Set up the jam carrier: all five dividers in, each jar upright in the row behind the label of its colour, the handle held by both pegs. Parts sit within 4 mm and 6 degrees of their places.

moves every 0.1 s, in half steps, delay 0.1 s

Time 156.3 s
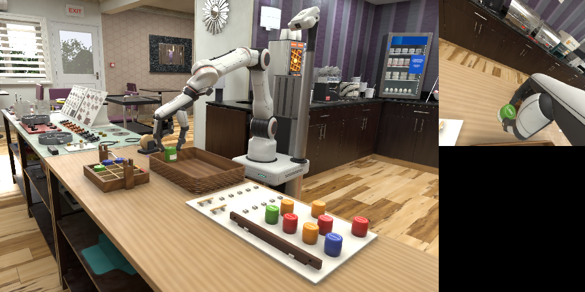C515 R452574514502600499403501474020t521539676i522597678m509563589r486560579l469559572e542494610

R393498566499520503500
R393498566500518504500
R391500567502518503500
R391502567501518502500
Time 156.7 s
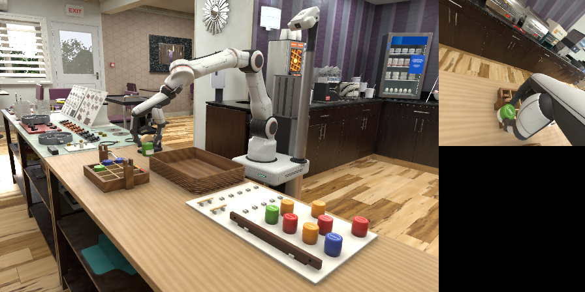C515 R428574528501600498401501489020t521539676i522597678m509563589r486560579l469559572e532497609

R394510565499516503500
R394516565499516503500
R401528561501514502500
R413538553502512503500
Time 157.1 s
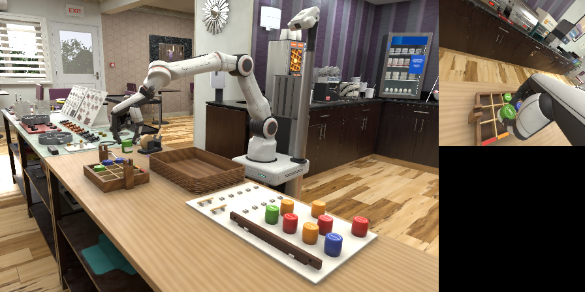C515 R404577543502600498400502501020t521539676i522597678m509563589r486560579l469559572e519503607

R434546541500510504500
R454550528
R474546516499504503500
R490534504499504503500
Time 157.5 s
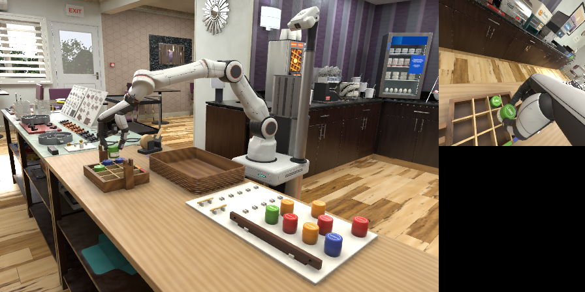C515 R391588551501600498400502507020t521539676i522597678m509563589r486560579l469559572e512509606

R498520501
R502508499
hold
R502498499501500502500
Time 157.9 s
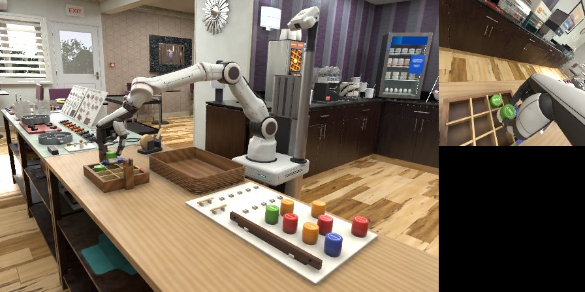C515 R390592551501600498400501509020t521539676i522597678m509563589r486560579l469559572e511509606

hold
hold
R503506501
R503516501
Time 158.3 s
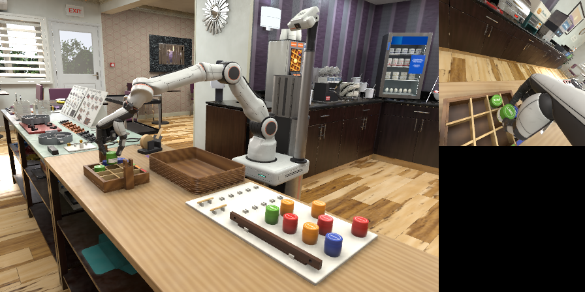C515 R390592551500600499400500509020t521539676i522597678m509563589r486560579l469559572e511509606

R503530501
R503538501
R503540501
R500530500
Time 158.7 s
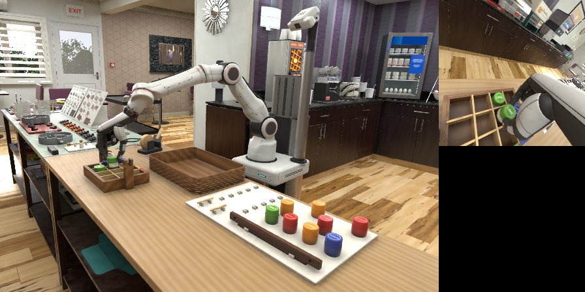C515 R390600551500600499400500508020t521539676i522597678m509563589r486560579l469559572e510511605

R501520502
R503512501t500510498i501489498r499501500
R503504501t500503499i500496499r500501500
Rt500499500i500501500r500499500
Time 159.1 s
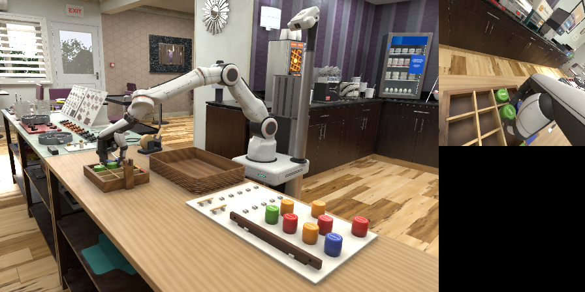C515 R390604551500600499400500509020t521539676i522597678m509563589r486561579l469559572e509511605

Rt500499500i500501500r500499500
Rt500499500i500502500
Rt500498500i500503500
Rt500497500i500504500
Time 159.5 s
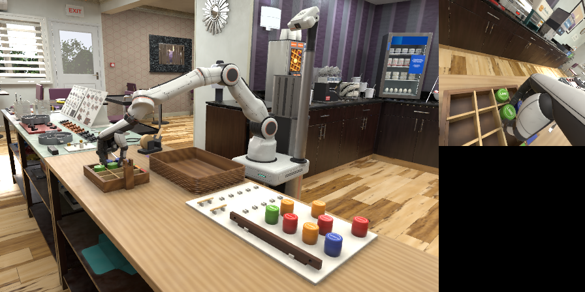C515 R390604551500600499400500509023t521536676i521598678m509563589r486560580l469559572e509511605

Rt500496500i500505500
Rt500498500
Ri501505501
hold
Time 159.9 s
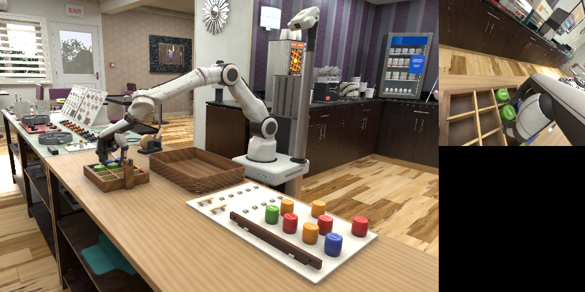C515 R390604551500600499400500509029t521533676i522602678m509563589r486560580l469559572e509511604

R501498502i500501500
R501498502i500499500
Rr501500500l499500500
Ri500499500
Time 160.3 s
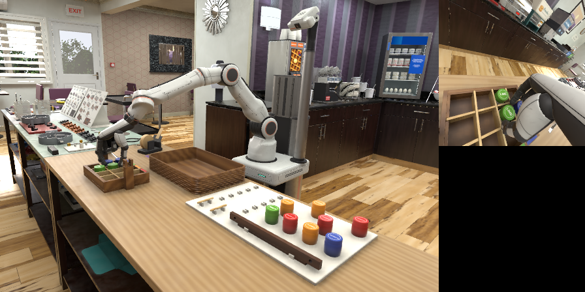C515 R390604551500600499400500509029t521533676i522603678m509563589r486560580l468559572e509511605

hold
Ri500499500r499500500l501500500
R503494501
R503476501
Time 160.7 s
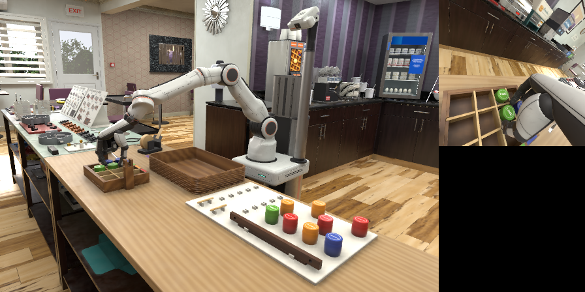C515 R390604551500600499400500509028t521533676i522602678m509563589r486560580l468559572e509511605

R506454499t500499500m500499505r500499503l501498503
R526430484t500498500i499500500m500498509r500498506l501499505
R553418467t500497500i499501500m500498510r500499505l501498508
R583426451m500500509r500499508l501498506
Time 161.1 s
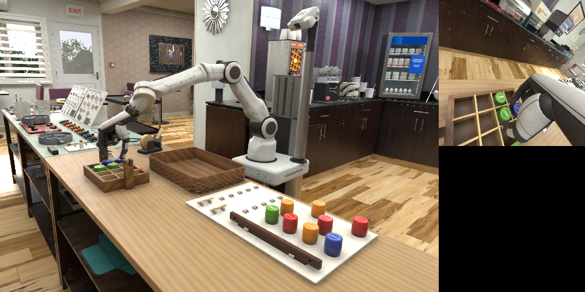C515 R396591547500600498400500509029t521531676i521602678m509561598r486558585l469557577e515507606

R600448441m500500503l500500504
R610468435m500500503r500499506l500500502
R613480432m500500503l500500502
R615488431r500500503l501500502
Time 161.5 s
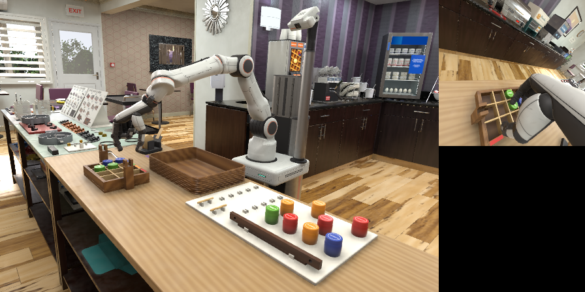C515 R418582534499600498400499509031t521530676i521603678m509561603r486557592l469556582e528500605

R613494432l501500502
R613498432l501499502
R616502433
R612500434
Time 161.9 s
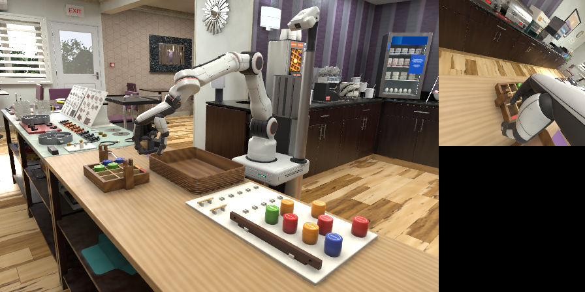C515 R443582519498600498400499509031t521530676i521603678m509561605r486557594l470556584e538497603

R613500432
R615500431501500497500
R612500434
R613500432
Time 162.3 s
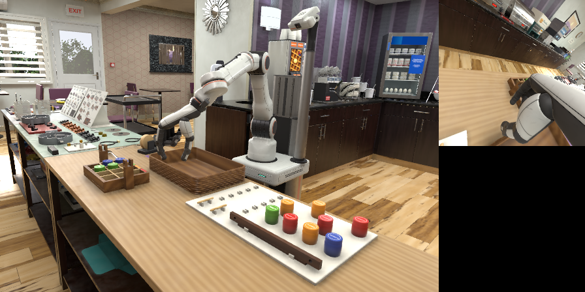C515 R467582504499600499400499509031t521530676i521603678m509561605r486557594l470556585e545497599

R614500434
R614500434
R612500434501500497500
R610500435
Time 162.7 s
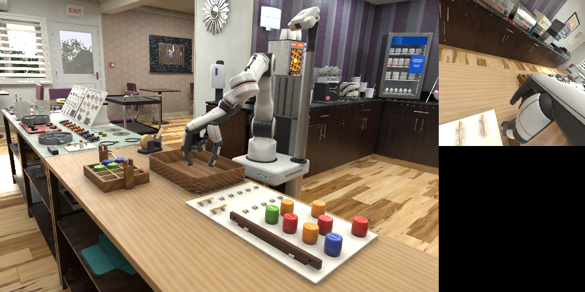C515 R492582489499600499400499510031t521530676i521603678m509561605r486557594l470556585e551500591

R612500434
R613502432
R610504435
R612510434
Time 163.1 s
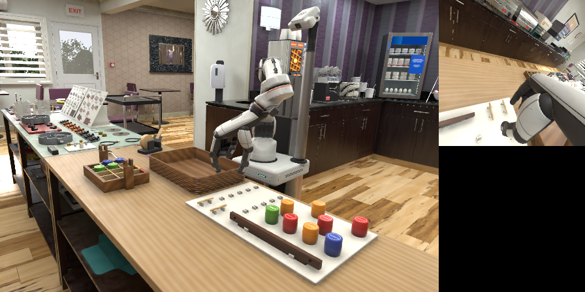C515 R517582474499600499400499510031t521530676i521603678m509561605r486557594l470555585e558507579

R610516435
R598528442
R588538448
R561548465
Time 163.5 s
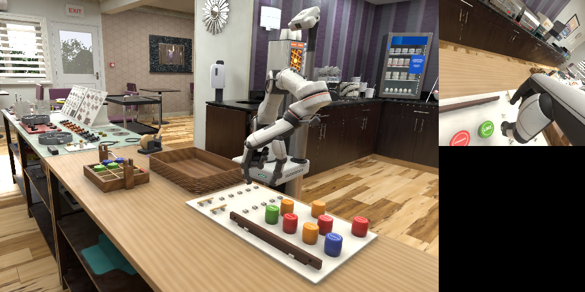C515 R538588461499600500400499510031t521530676i521603678m509561605r486557594l470555585e566520567

R539552479
R518544491
R505530497
R501514502
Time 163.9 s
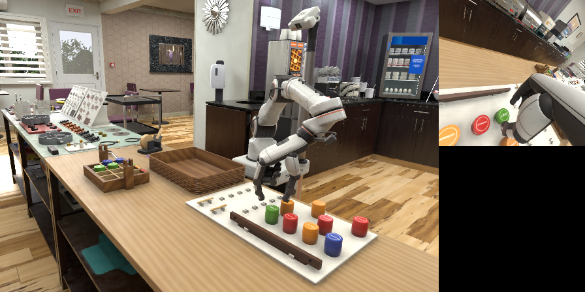C515 R544598458500600499400500509031t521530676i521603678m509561605r486557594l470555585e568525563

hold
R499496503500500500500
hold
hold
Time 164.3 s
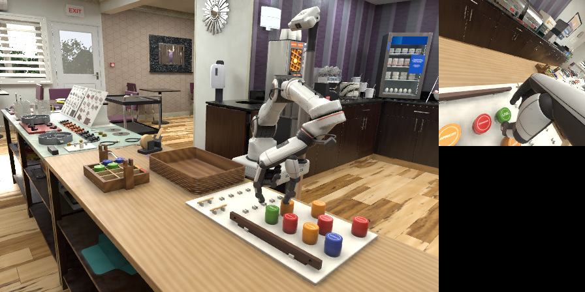C515 R544598458500600499400500509031t521530676i521603678m509561605r486557594l470555585e568525563

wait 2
R499498506
hold
R498496504
hold
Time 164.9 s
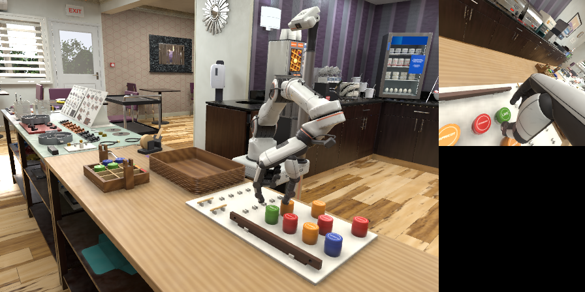C515 R544598458500600499400500509031t521530676i521603678m509561605r486557594l470555585e568524563

hold
hold
R502510503
R502520503
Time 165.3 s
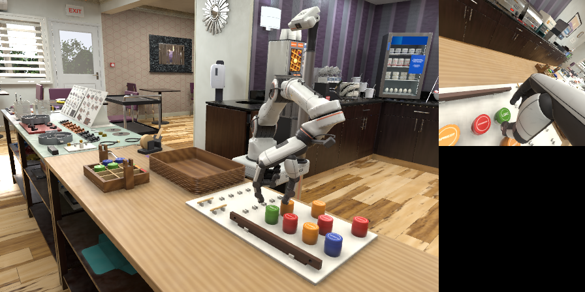C515 R544599458500600499400500509031t521530676i521603678m509561605r486557594l470555585e568525563

R501526502
R499524503t501501501i500498500
R500518504t501503500i501496499r500500499l500500499
R499510503t500501500i500499500l501500500
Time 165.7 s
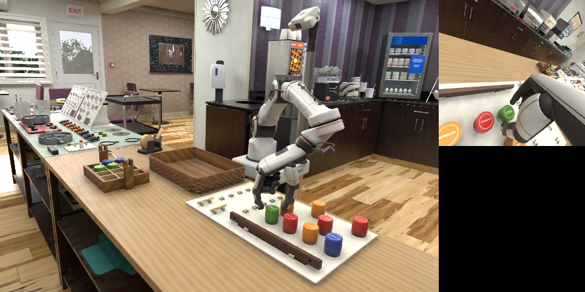C515 R544605458500600500400500509029t521531677i522601678m509561605r486557594l470555584e568525563

Rl500500501
Rt500499500r499500500l500500501
Rt500502500i500498500
Rt500504500i500495500
Rt500504500
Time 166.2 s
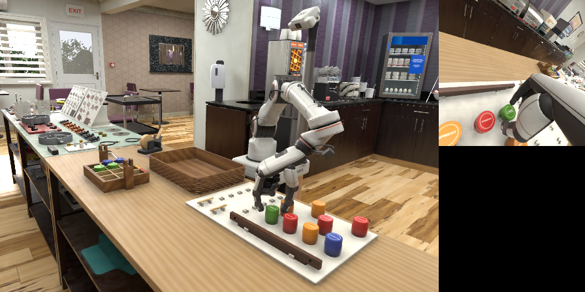C515 R544605458500600499400500509026t521533676i522600678m509561605r486557594l470555585e568525562

Rt500504500i500495500
Rt500503500i500495500
Rt500499500i500499500
Rt500504499i500495499m500500499r500500499l501500499
Rt501510498i501489497m500500496r500500496l501500496
Rt501515497i501485496m500500495
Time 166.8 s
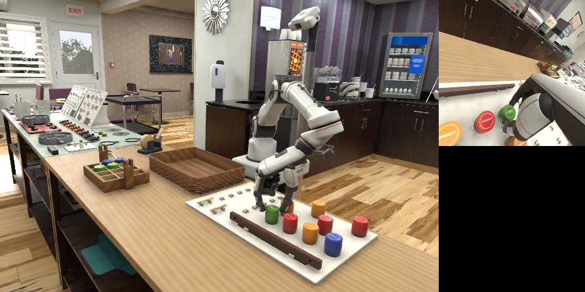C515 R544605458500600499400500509021t521536676i522596678m509561603r486557592l470556584e568525562

R501492502i502487497m500500495r500500496l501501496
R501484502t501515497i502486497m500500495r500500496l501501496
R499470503m500500496r500501496
R499456503m500500496r500501496l500501497
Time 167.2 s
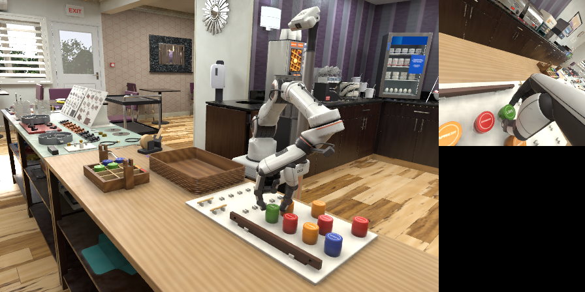C515 R544602458500600499400500509020t521537676i522595678m509562597r486557587l470557578e568525563

R499444503m500500496r500501496l500501497
R499442503t501514497m500500496r500501496l500501497
R499452503t501513497i501487497m500501496r500501497l500501497
R499466503
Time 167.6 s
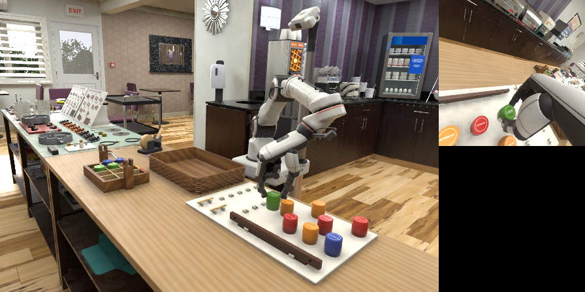C515 R544591458500600499400500509020t521537676i522595678m509562591r486558582l469558574e568524564

R499482503m500502498r500502498l500501498
Rt501512497i502488497
Rm500501499
Rr499502499
